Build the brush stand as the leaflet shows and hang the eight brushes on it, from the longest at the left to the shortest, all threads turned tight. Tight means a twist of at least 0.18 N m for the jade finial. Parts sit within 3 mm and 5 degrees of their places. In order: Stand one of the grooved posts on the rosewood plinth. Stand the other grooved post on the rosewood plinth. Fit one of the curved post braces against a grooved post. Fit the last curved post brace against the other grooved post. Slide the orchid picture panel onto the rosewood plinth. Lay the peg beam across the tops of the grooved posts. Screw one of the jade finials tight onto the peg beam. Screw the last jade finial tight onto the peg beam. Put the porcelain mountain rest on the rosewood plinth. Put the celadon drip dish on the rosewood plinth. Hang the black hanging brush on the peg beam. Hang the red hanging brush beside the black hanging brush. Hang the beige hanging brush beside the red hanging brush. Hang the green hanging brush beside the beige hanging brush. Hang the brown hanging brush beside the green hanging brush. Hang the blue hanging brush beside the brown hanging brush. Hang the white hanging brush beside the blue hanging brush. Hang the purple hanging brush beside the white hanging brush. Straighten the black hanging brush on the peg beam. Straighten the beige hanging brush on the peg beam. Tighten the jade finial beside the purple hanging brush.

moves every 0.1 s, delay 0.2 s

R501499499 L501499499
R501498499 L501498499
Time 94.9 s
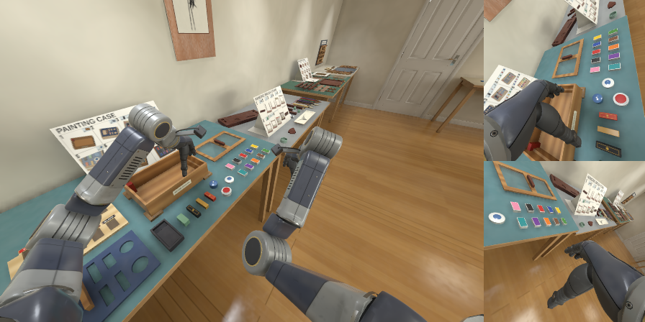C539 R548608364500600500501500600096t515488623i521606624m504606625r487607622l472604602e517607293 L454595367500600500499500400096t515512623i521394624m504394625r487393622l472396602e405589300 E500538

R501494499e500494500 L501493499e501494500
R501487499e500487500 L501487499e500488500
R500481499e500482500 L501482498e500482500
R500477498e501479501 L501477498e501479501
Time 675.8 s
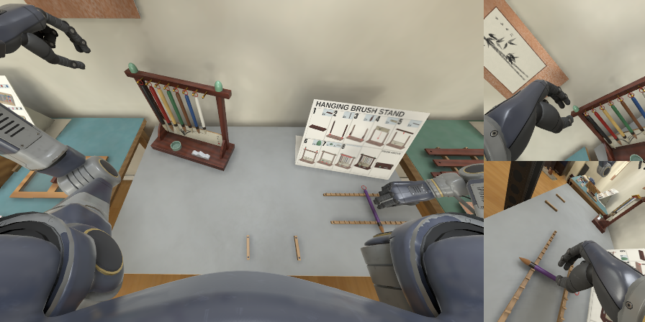C558 R636654296491600501400491503018t515530625i524563626m506564626r490540566l479539559e623588240 L408550354510583555485556418022t515472625i524435625m506435626r490460566l478461560e406596297 E500557

hold
R499499500
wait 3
R499507499499500500500
R499514500
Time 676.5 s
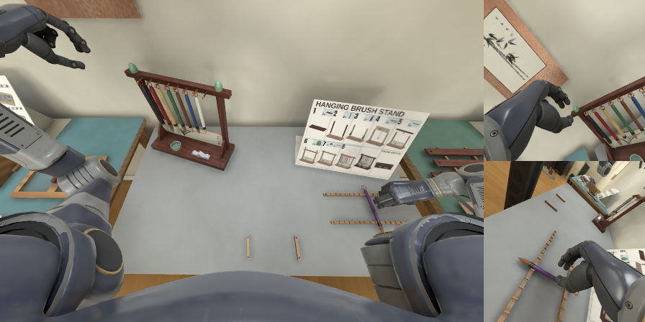C558 R635654296492600501400492503018t515530625i524563626m506564626r490540566l479539559e623588240 L408550354510583555485556418022t515472625i524435625m506435626r490460566l478461560e406596297 E500557

R498518500
R499519499500499500500
R499517499
R499514499500500500500
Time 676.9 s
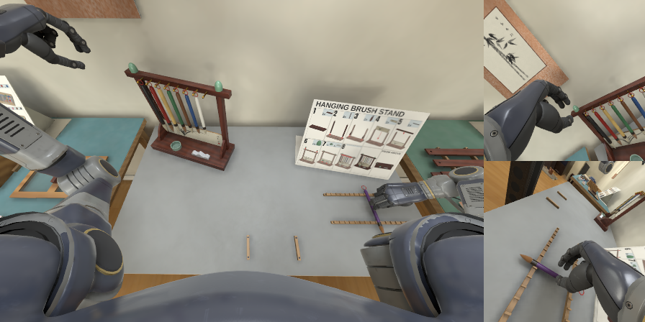C558 R635662296491600500400491502018t515530625i524563626m506564626r490540566l479539559e622591243 L408550354510583555485556418022t515472625i524435625m506435626r490460566l478461560e406596297 E500557

R500510499
R500506499t500506500i500494500m500495500
Rt500507500i500493500m500494500
R500500500t500507499i500493499m500494499
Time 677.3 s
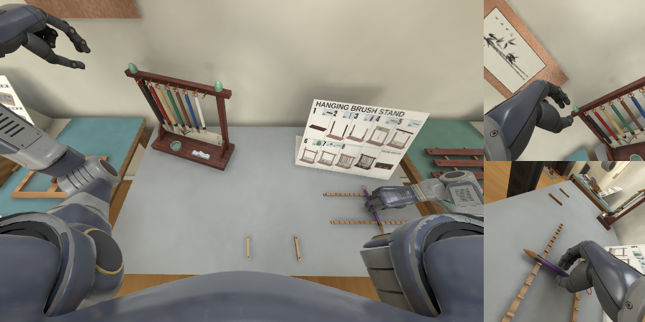C558 R635666296491600500400491502017t515531625i524563626m506563626r490540566l479539559e621593245 L408550354510583555485556418022t515472625i524435625m506435626r490460566l478461560e406596297 E500557

Rt500502499i499497499m500494499
Rt500506498i499496499m500498499
R499499499t500509498i499496499m500498499r500501498l500501498
Rr500500497l501500497
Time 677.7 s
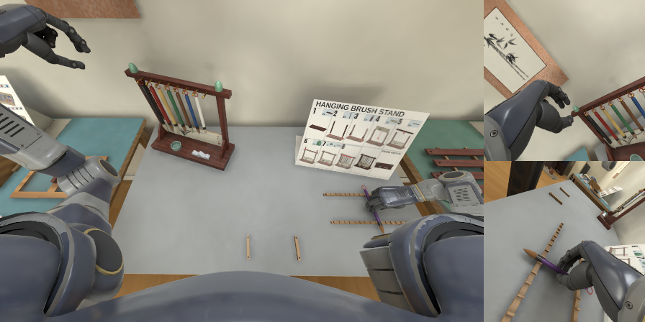C558 R635667296491600500400491502008t515534625i524557626m506557626r490540566l479539559e621593246 L408550354510583555485556418022t515472625i524435625m506435626r490460566l478461560e406596297 E500557

Rt501507498r500500497l501500497
Rt501507498r500500497l501501498
hold
hold
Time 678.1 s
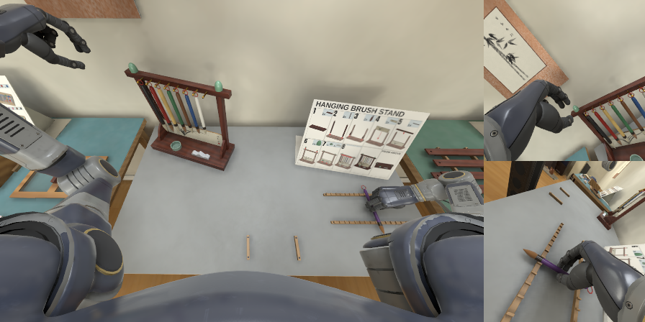C558 R635667296491600500400491502008t515535625i524558626m507558626r490540563l479539556e621593246 L408550354510583555485556418022t515472625i524435625m506435626r490460566l478461560e406596297 E500557

R500494499r500501498l500500499e502495498
R500487499e504492495
R499478499e505490492
R499472499
R500472499
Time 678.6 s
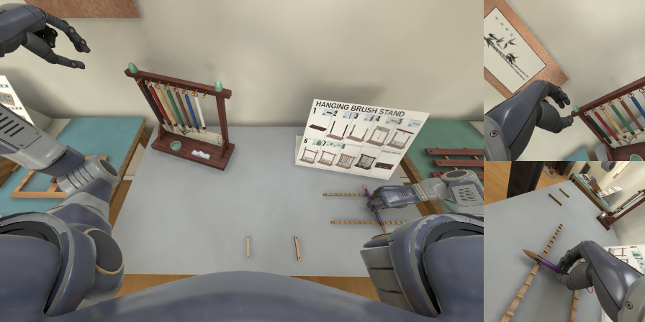C558 R635664296491600500400491502008t515535625i524558626m507558626r490541560l479540555e622591244 L408549354510583555485556418022t515472625i524435625m506435626r490460566l478461560e406596297 E500557

R499476499
R499486499
hold
hold
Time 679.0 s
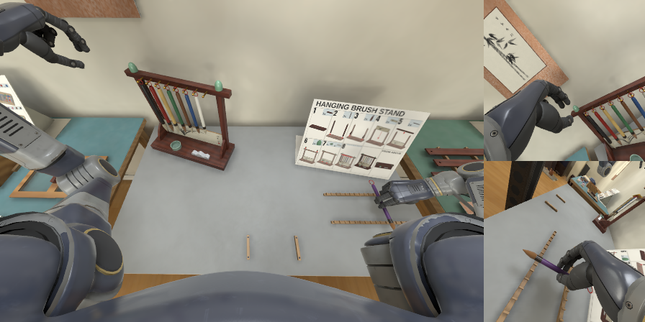C558 R635653296491600500400491502008t515535625i524558626m507558626r490541560l479540554e624587240 L408549354510583555485556418022t515472625i524435625m506435626r490460566l478461560e406596297 E500557

hold
R489494506501500500500
R477488513502501500500
R468484518503501499500e499500493
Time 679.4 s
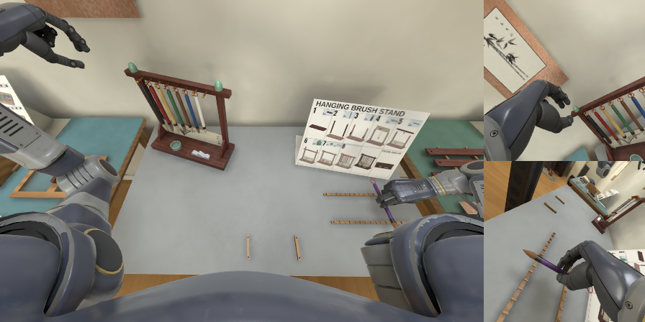C558 R635651296491600500400491502008t515535625i524558626m507558626r490541560l479540554e624587240 L408549354510583555485556418022t515472625i524435625m506435626r490460566l478461560e406596297 E500557

R462482522504501499500e499501495
R458481523505501500500e499502496
R455481523506501500500e498505496
R454482521509502499500e497507494
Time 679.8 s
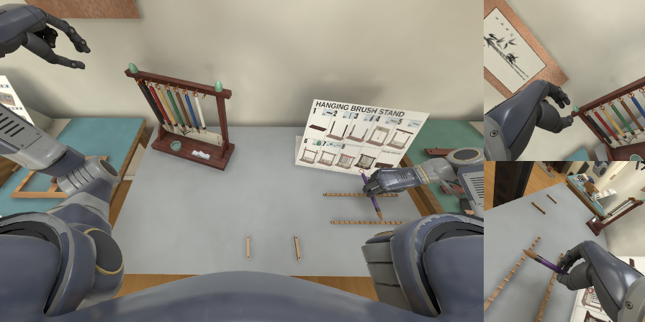C558 R618644307492600506400492503008t515535625i524558626m507558626r490541560l479540554e623588237 L408549354510583555485556418022t515472625i524435625m506435626r490460566l478461560e406596297 E500557

R452484519511502499500e495510492
R451485517513502498500e493512491
R450486516514503498500e492513492
R449486515514503498500e492514494
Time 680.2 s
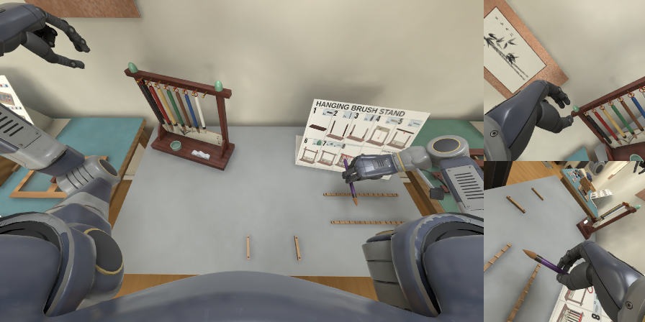C558 R597637317496598521400495505008t515535625i524558626m507558626r490541560l479540554e621591234 L408549354510583555485555418022t515472625i524435625m506435626r490460566l478461560e406596297 E500557

R450487515514502498500e493514498
R450488515514502498500e494513503
R449488514514502499500e494513507
R449488514513502499500e495512513
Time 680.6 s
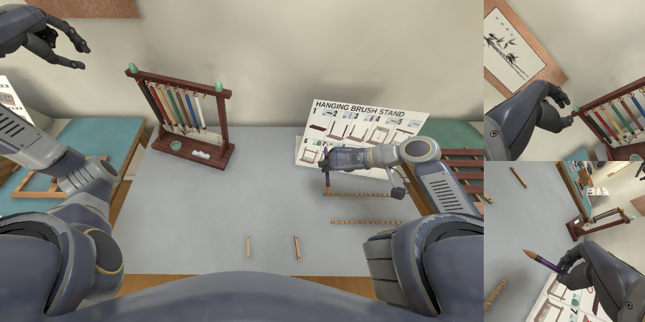C558 R578632325500592538400497507008t515535625i524558626m507558626r490541560l479540554e619596233 L408550354510583555485556418022t515472625i524435625m506435626r490460566l478461560e407596297 E500557

R448489514513502498500e496510520
R448489513513503498500
R449489513513502498500
R448490513513502498500
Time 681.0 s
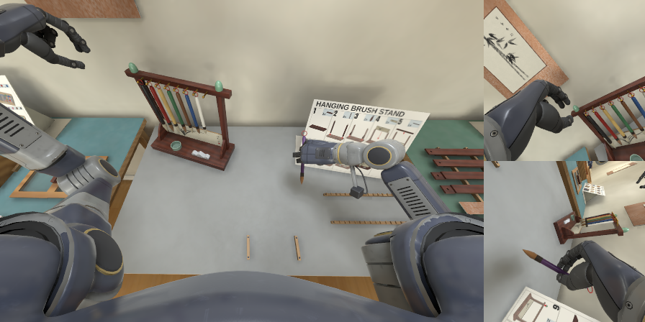C558 R556626332505583555401499510008t515535625i524558626m507558626r490541560l479540554e617600238 L408549354510583555485556418022t515472625i524435625m506435626r490460566l478461560e406596297 E500557

R448491512513502498500
R447491512515503498500
R447492511516503498500
R447493510517503497500
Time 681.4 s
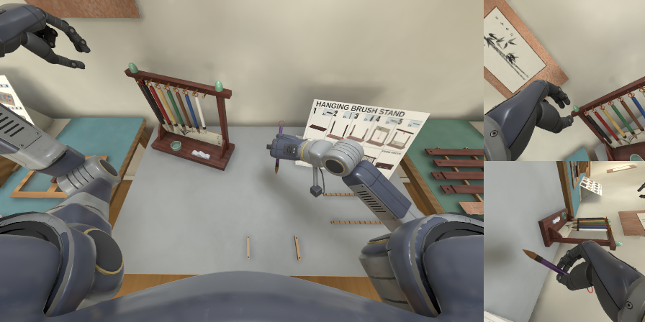C558 R533621339509571570401500514008t515535625i524558626m507558626r490541560l479540554e611608253 L408550354510583555485556418022t515472625i524435625m506435626r490460566l478461560e407596297 E500557

R448494510518503497500
R447494510518504497500
R447494511518504496500
R447495510518503496500
